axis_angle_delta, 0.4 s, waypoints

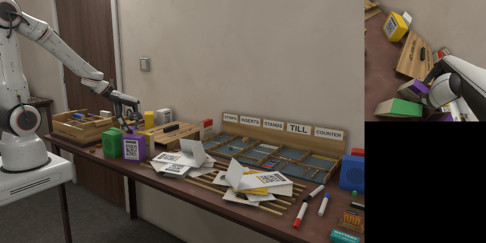R 527 -55 108, 1 -23 -97, 95 -31 9, 9, tips 21 45 177, 22 89 178, 9 62 105, -14 57 94, -31 56 84. Base. Camera -315 -1089 470, 74 63 -25, 64 -77 -2

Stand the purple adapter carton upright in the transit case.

position: 0.0 0.0 1.7; gripper: 0.0; thumb: 0.1 1.0 -0.3; index: 0.1 -0.9 -0.3; middle: 0.0 0.0 -0.8; ring: 0.0 0.0 -0.7; little: 0.1 0.2 -0.6
base: 0.0 0.0 0.0
